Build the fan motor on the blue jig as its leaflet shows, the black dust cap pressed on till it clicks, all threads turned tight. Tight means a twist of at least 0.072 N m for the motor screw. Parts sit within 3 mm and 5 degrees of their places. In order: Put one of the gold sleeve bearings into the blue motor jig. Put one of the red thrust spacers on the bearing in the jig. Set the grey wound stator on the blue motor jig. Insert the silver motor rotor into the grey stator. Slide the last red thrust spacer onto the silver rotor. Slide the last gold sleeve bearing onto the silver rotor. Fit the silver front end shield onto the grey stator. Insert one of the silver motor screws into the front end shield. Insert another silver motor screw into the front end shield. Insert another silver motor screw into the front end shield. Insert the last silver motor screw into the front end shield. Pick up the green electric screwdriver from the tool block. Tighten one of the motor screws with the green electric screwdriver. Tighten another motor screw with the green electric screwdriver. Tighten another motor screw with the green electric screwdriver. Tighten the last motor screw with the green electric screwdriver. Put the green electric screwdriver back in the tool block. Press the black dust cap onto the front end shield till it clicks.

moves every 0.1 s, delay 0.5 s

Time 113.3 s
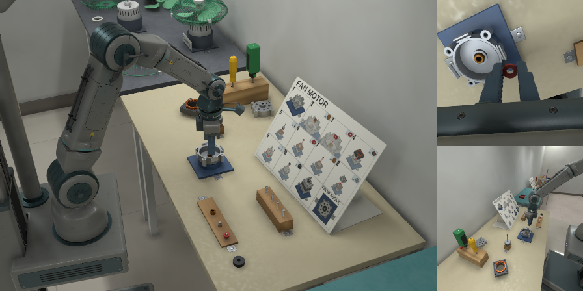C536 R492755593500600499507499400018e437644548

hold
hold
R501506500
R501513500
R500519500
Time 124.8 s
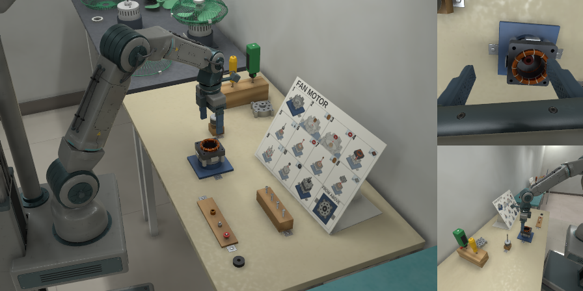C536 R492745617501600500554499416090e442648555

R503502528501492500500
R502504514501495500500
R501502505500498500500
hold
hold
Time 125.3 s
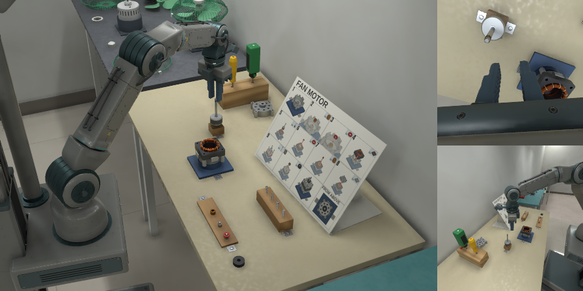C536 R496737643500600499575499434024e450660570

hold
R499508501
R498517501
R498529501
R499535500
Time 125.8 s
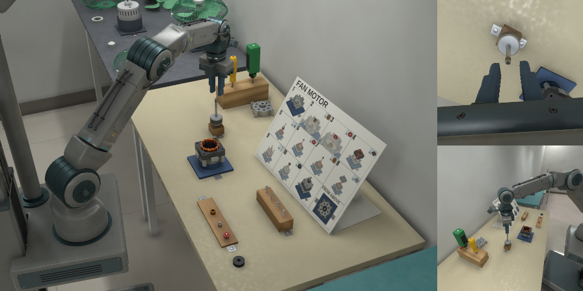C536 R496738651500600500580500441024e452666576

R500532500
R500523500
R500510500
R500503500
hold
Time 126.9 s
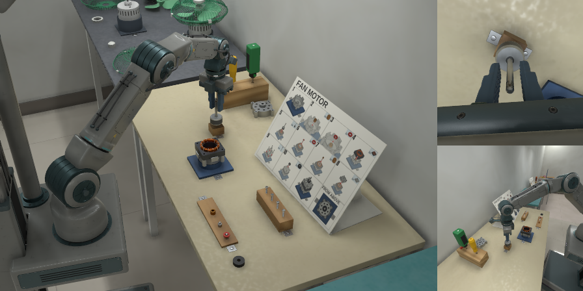C536 R496755652500600500580500441024e455669578

R500492499
R500483499
R500467498
R499456494
R497453480
R496459465
R495469450
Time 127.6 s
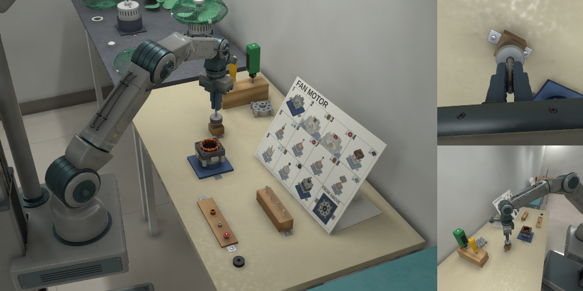C536 R496753652500600500580500441008e454669578

R494478444
R493486441e480469456
R493492440
R494498442
R494502447
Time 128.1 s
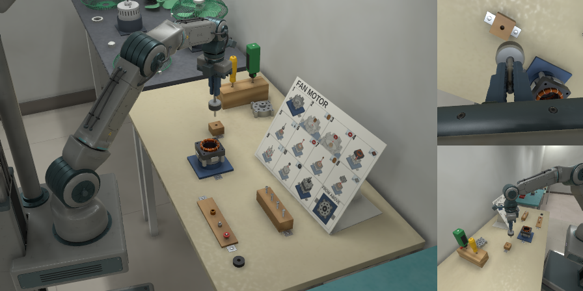C536 R495734642500600500580500441008e450660570

R496506462
R498507476
R499505490
hold
hold
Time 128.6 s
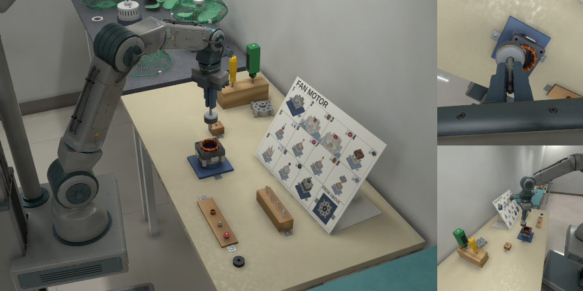C536 R492729612500600500580500441008e439644549

hold
R500505500
R500512500
R501521501
R501524501
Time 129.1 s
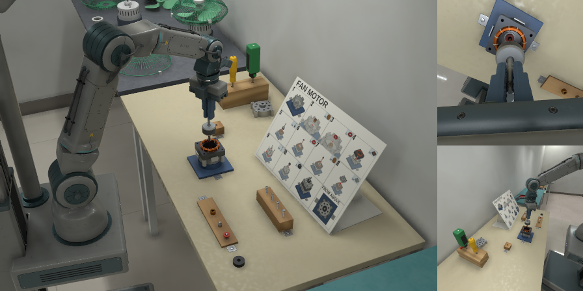C536 R491732604500600500580500441008e434641543

R500521500
R499515499
R500510500
R500510500
R500514500
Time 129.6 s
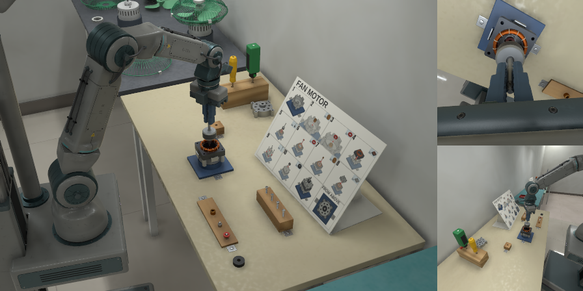C536 R491738604500600500580500441008e436642544

R499517499
R500515500
R500510500
hold
hold
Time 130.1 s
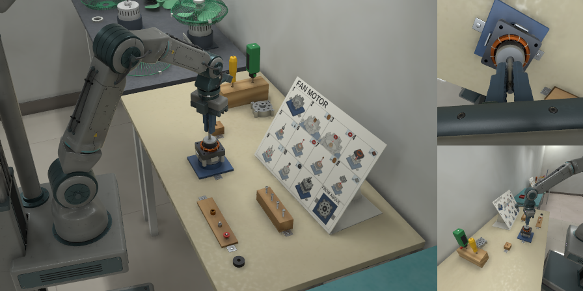C536 R491746604500600500580500441008e439644546

hold
R500501500500500500514
hold
hold
hold
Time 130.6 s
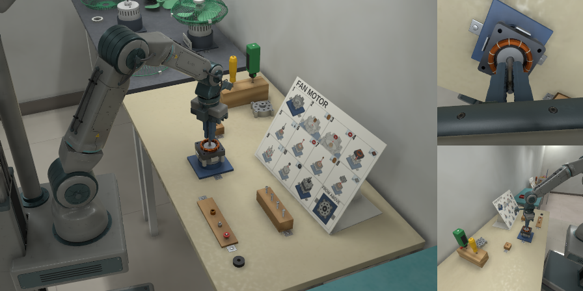C536 R491751604500600500580500441008e442645547

R500498499
R500492499
R499484500
R499472500500501500500
R500465498500502500500
R502468488500505500500
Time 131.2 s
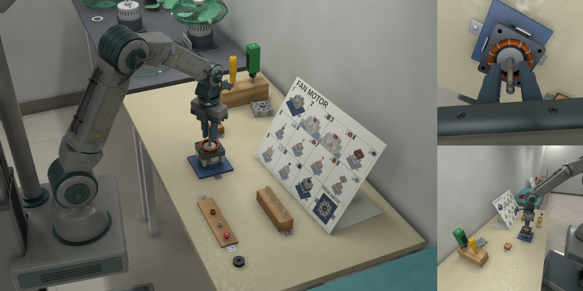C536 R491752604500600500580500441022e442646548

R503478476500509500506
R506491460500514500500
R507501448500517500500
R509510442500519500500
R509514442500519500500
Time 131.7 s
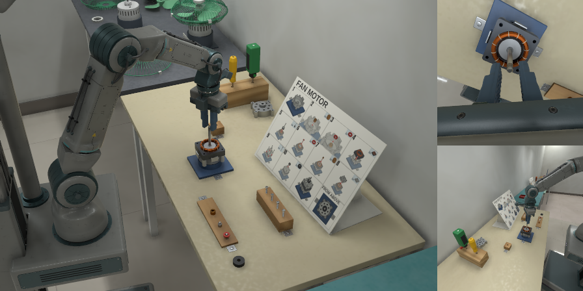C536 R491740603500600500579500439022e437643545

R508517443500519501500
R508519444500519500500
R508521444499519500500
R508521445499518500500
R508522445500518500500
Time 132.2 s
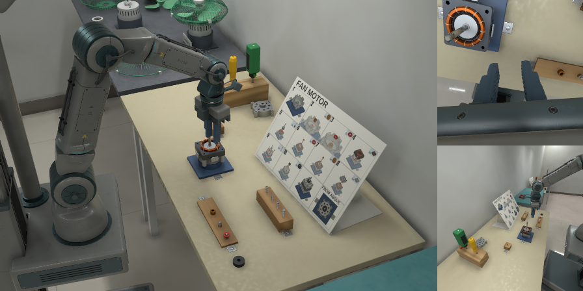C536 R494739580500600500560500420028e430639537

R508524445500519500500
R508525446500519500500
R508526447500519500500
R508526450499518500500
R507526455499516500500
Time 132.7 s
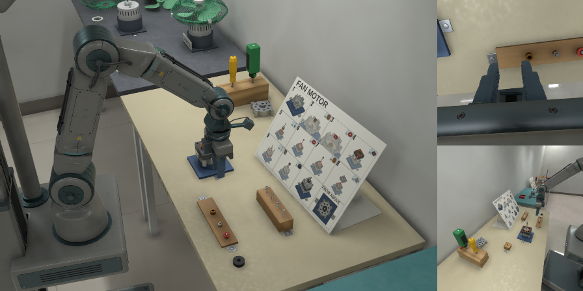C536 R499749552500600500531500405028e429638531

R505522469500512500500
R502516481500508499500
R501508492
hold
hold
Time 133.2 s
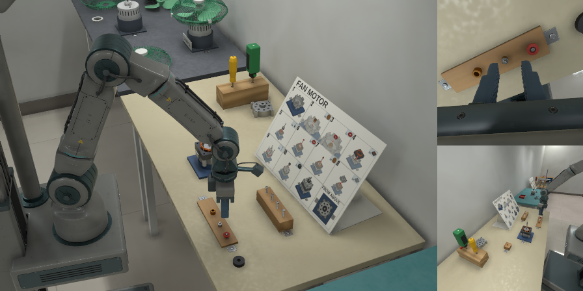C536 R503762525500600500498500400028e438641526

hold
R499507501
R499514501
R499517500
R500514500
R500509500
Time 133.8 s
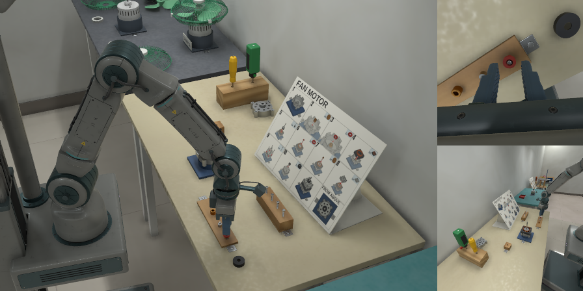C536 R504767518500600500489500401028e444644523

hold
hold
R500499500500500500472
hold
hold
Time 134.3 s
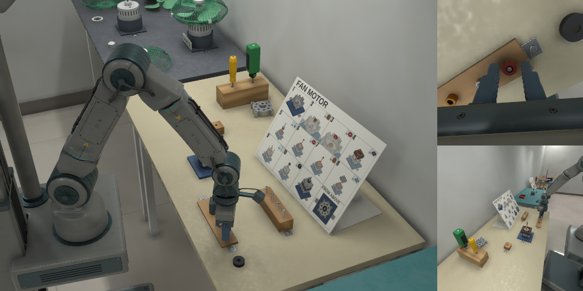C536 R503774518500600500489500401028e447646523

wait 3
R500493500
R499484501
R498471510
R497462521
R495459534
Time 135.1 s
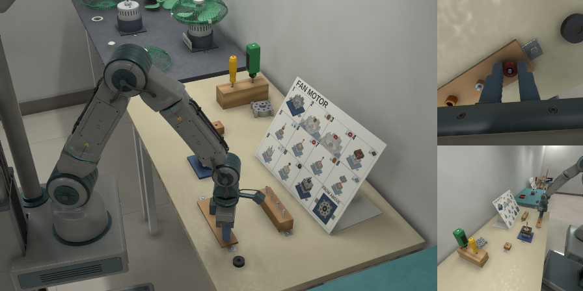C536 R504774518500600500489500401018e448646523

R493463543
R492468550
R493472552
R493475554
R492477554
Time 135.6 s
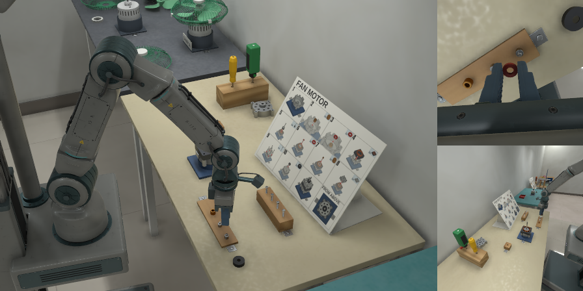C536 R503761524501600500489500401018e440642525

R492479556
R492481556
R492483556
R492484557
R492485557
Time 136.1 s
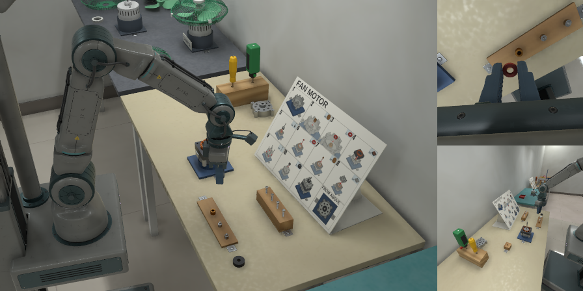C536 R499746549500600500489500401018e428638531

R492487557
R492490555
R493493551
R495499538
R497503523
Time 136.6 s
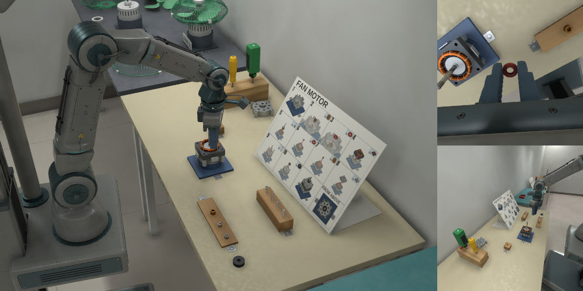C536 R495737578500600500489500401018e426638537

R499503510
hold
hold
hold
hold
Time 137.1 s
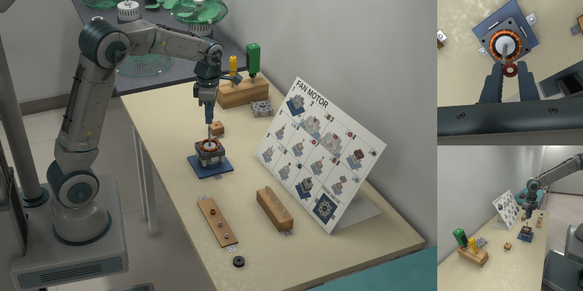C536 R491734602500600499489500401018e431641545

R500507499
R500514499
R500517499
R500515500
R499513499
R500513500
R500520499
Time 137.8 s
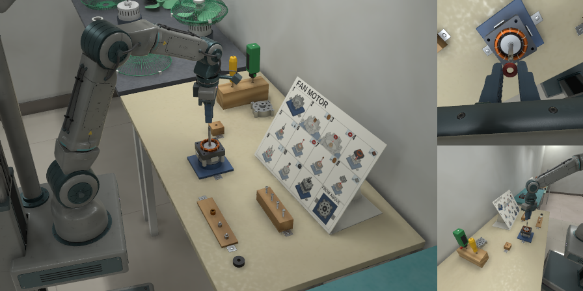C536 R491735604500600500489500401018e432641547

R500528500
R500533500
R499531500e515508506
R499523499
R500514499
